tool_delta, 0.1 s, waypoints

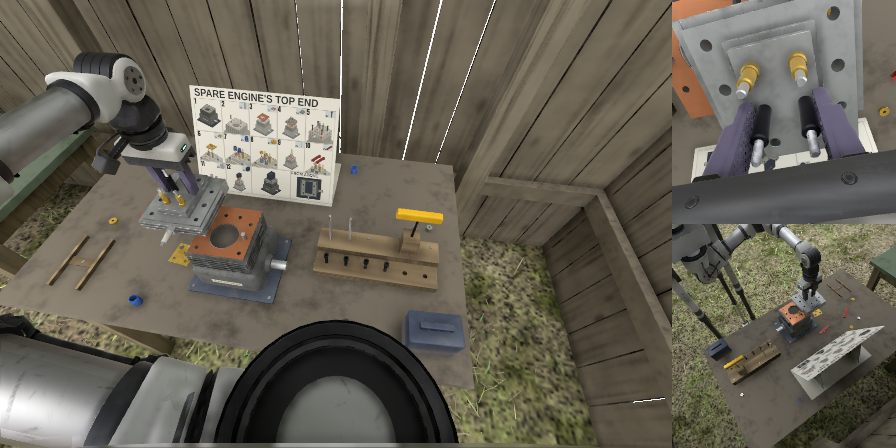R -319 441 413, 0 100 0, -99 0 16, 46. Base. Head 0 54. Camera 694, 0 81 59, 100 0 0

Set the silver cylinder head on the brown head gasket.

R505484498500500500490 B500500500 E499500
